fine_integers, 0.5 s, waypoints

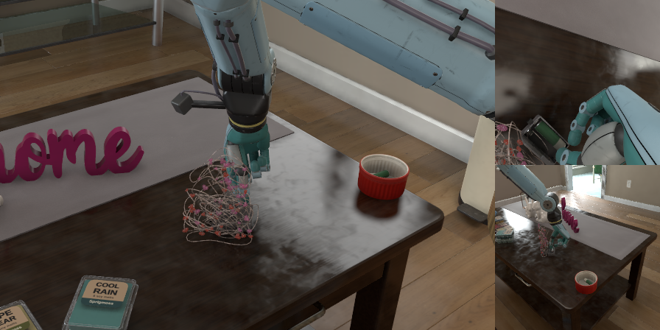R 568 -467 37, -14 44 -89, 4 -89 -45, 5, tips 20 20 125, 19 37 109, 6 43 74, -10 40 66, -21 39 60. Camera 690 502 684, -11 -85 -51, -99 9 6
56788,-46715,3748,-26758,-1011,1762,459,1996,2049,12458,1927,3689,10935,629,4326,7438,-972,4029,6612,-2144,3918,5952

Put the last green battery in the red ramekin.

56428,-48109,3492,-27746,833,-1817,482,1967,1980,12438,1928,3695,10935,629,4325,7446,-974,4053,6567,-2132,3899,5953
